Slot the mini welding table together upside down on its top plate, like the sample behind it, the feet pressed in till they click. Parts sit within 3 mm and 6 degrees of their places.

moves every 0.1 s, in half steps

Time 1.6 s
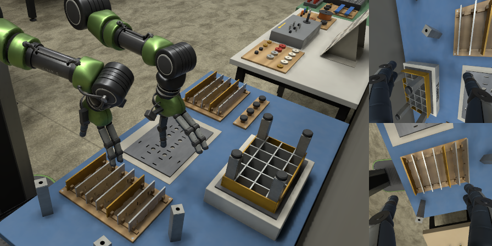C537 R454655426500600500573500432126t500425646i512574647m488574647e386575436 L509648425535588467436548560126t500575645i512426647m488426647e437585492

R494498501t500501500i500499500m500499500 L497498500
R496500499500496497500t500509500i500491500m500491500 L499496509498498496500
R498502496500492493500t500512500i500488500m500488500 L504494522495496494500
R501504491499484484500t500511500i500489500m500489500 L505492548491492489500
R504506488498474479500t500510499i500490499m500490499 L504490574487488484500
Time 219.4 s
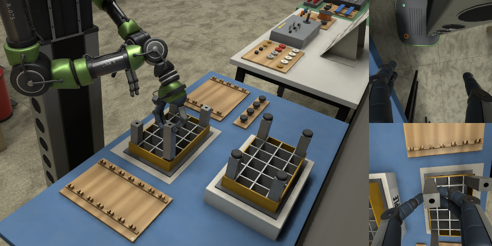C537 R502664463500599485416508554024t500481645i512522647m488522646e404622460 L453686561493599507432490572126t500575645i512426647m488426647e417581590

R499508509
R500504500509500501500
R502502487519500504500
R504506473527500504500
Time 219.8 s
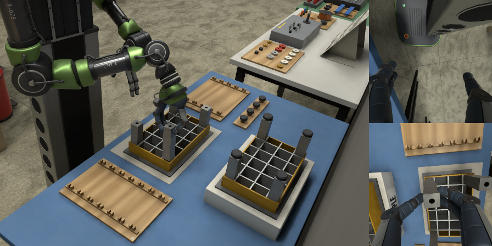C537 R502665463498599489416505554024t500481645i512522647m488522646e405622460 L453686561493599507432490572126t500575645i512426647m488426647e417581590

R505508469528500505500t500524489i500475489m500476490
R504508476522500503500
hold
hold
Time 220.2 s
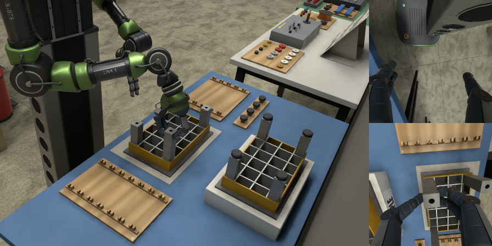C537 R503667460496600502416496554024t500481645i512521646m488521646e405622459 L453686561493599507432490572126t500575645i512426647m488426647e417581590

hold
hold
hold
hold
R499512494503500502500
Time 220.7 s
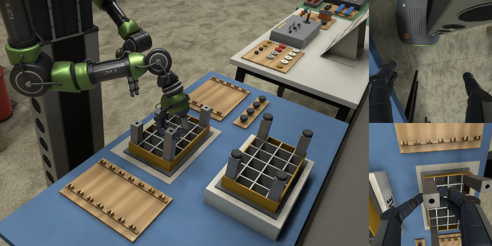C537 R503667460496600502416496554024t500481645i512521646m488521646e405622459 L453686561493599507432490572126t500575645i512426647m488426647e417581590

R500526493508500503500
R500538493
R501540496503500500500
R498534499498500499500
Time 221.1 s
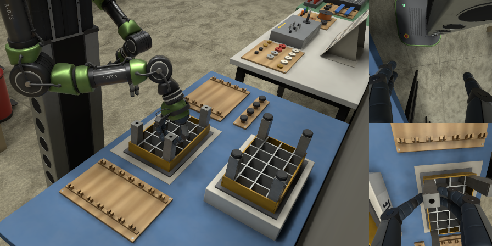C537 R503672459495600505416493554024t500481645i512521646m488521646e405622459 L453686561493599507432490572126t500575645i512426647m488426647e417581590

R497524500496500499500
R499514502
hold
hold
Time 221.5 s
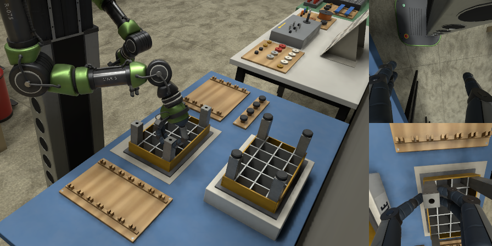C537 R503675459495600503416494554024t500481645i512521646m488521646e405622459 L453686561493599507432490572126t500575645i512426647m488426647e417581590

R498500499
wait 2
Rt500513496i500487496m500488496
R500498500t500499500i500499500m500499500
R500496500t500499500i500501500m500501500
R500492500t500498500i500503500m500503500
R500480500t500497500i500504500m500504500
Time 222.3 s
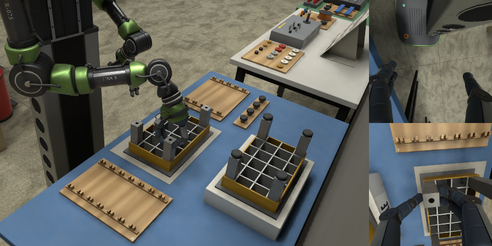C537 R503674459495600503416494554029t500478645i512524647m488524647e405622459 L453686561493599507432490572126t500575645i512426647m488426647e417581590

R498466499t500491500i500508500m500508500
R498456499t500486500i500512500m500512500
R498452499i500509500m500509500
R501452498
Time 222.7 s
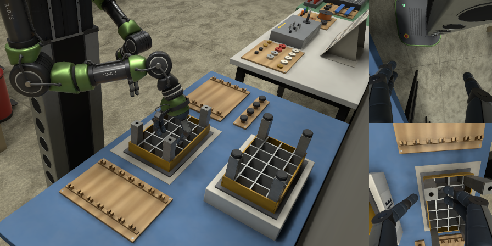C537 R503668459495600503416494554052t500465645i512534647m488534647e405622459 L453686561493599507432490572126t500575645i512426647m488426647e417581590

R501452498
R500458500m500501500
R498468499
R498480499
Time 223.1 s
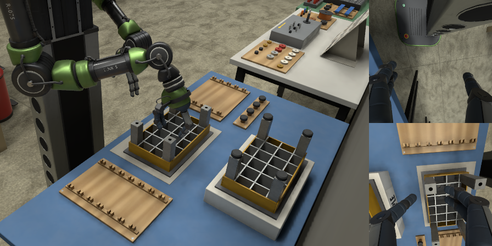C537 R503661459495600503416494554054t500464645i512535647m488535647e407622459 L453686561493599507432490572126t500575645i512426647m488426647e417581590

hold
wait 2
R500500500
hold
B500502501
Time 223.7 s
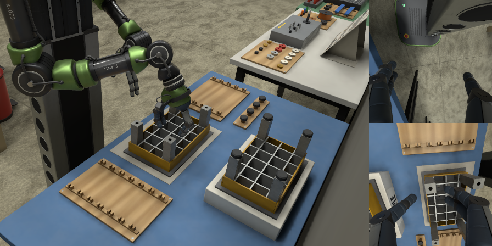C537 R503660459495600503416494554055t500464645i512535647m488535647e407622459 L453686561493599507432490572126t500575645i512426647m488426647e417581590

B498507503
B496515507
B493524511
B491532514
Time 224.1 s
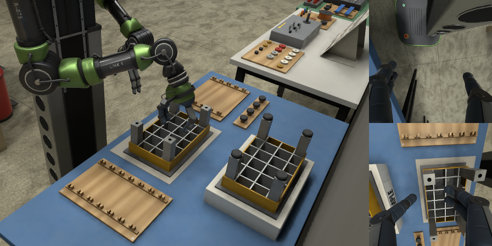C537 R507661466495600504415494552055t500464645i512535647m488535647e411622464 L455685567493599507430490571126t500575645i512426647m488426647e418581594

B489540517
B487546521
B485552524
B483557526
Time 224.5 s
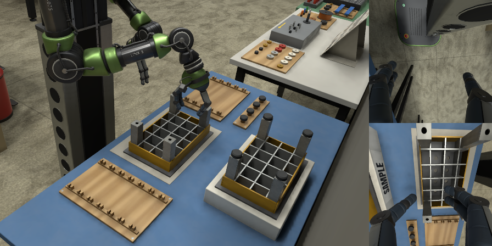C537 R520661491495600503412494547055t500464645i512535647m488535647e422622480 L461685588492599507426490566126t500575645i512426647m488426647e422581611

B482561528
B481564529
B481566530
B480568531
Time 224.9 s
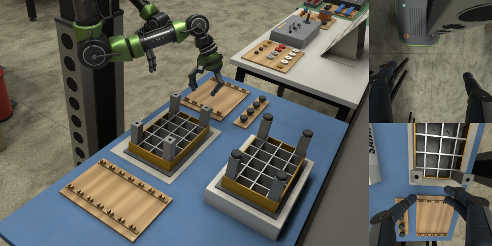C537 R533660524495600502408494539055t500464645i512535647m488535647e437622505 L467686616492599506421490560126t500575645i512426647m488426647e426581635

B480568531
B480567530
B481564529
B482561528
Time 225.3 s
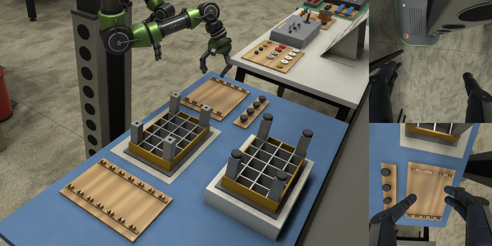C537 R545660560494600502405494531055t500464645i512535647m488535647e450622532 L471686646491599505416490553126t500575645i512426647m488426647e428581661

B484557526
B485552523
B487546521
B489539518
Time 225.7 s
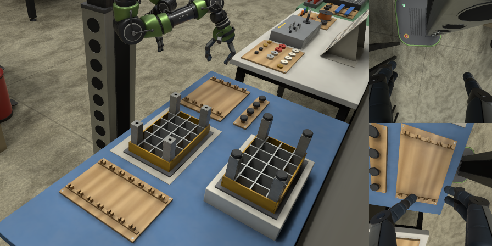C537 R551660587494600501403494525055t500464645i512535647m488535647e459622554 L472686668491599504412490547126t500575645i512426647m488426647e428581681

B491532515
B493524511
B496516507
hold
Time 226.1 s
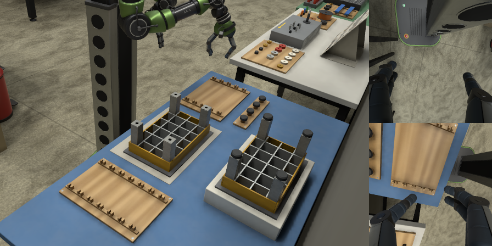C537 R553660599494600501403494522055t500464645i512535647m488535647e463622565 L472686678491599504411490545126t500575645i512426647m488426647e427581691

hold
hold
hold
hold
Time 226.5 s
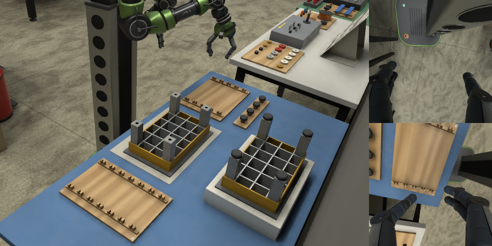C537 R553661597494600502403494522055t500464645i512535647m488535647e463622565 L472685676491599504411490545126t500575645i512426647m488426647e428581691

hold
hold
hold
hold
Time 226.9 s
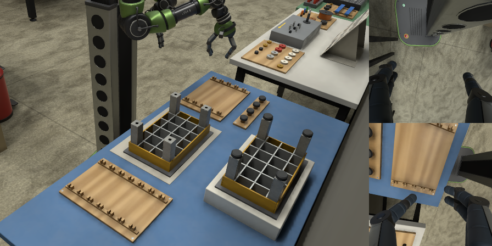C537 R553660598494600501403494522055t500464645i512535647m488535647e463622565 L472686677491599504411490545126t500575645i512426647m488426647e428581691

hold
R513500465500512500500
R528500432498526499500
R543500398498540499500
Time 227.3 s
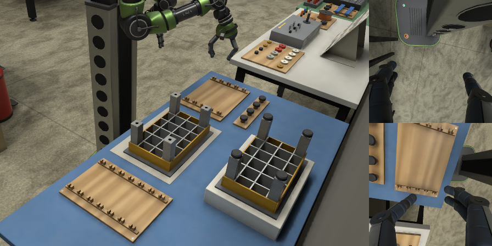C537 R556660592495600502405494530055t500464645i512535647m488535647e463622565 L471686677491599504411490545126t500575645i512426647m488426647e428581691

R551500379498546496500
R554500372498550496500
R554500367498550496500
R554500367497550498500
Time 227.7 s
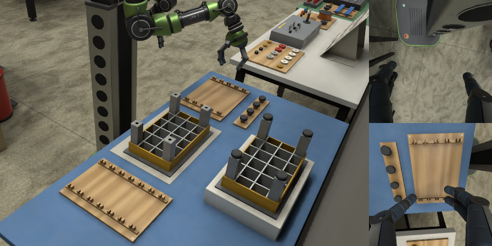C537 R564661572497600502416496554055t500464645i512535647m488535647e468622565 L472686677491599504411490545126t500575645i512426647m488426647e428581691

R554498367497550498500
R553500369495550497500
R553500369495550497500
R552504370495550497500
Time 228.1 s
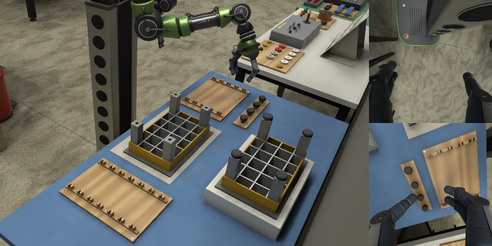C537 R573661551499600502434498575055t500464645i512535647m488535647e476620563 L472686677491599504411490545126t500575645i512426647m488426647e428581691

R550512376497548498500
R541536400497540498500
R529558428497528498500
R514574459
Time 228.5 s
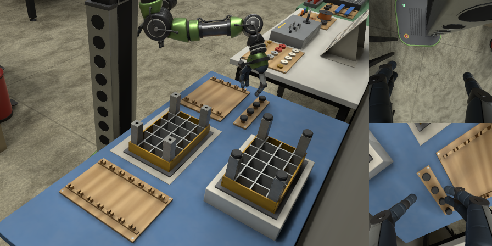C537 R580667535500600501452499588055t500464645i512535647m488535647e486618559 L472686677491599504411490545126t500575645i512426647m488426647e428581691

R507578480498508499500
R501580496
R498580499
R498578499
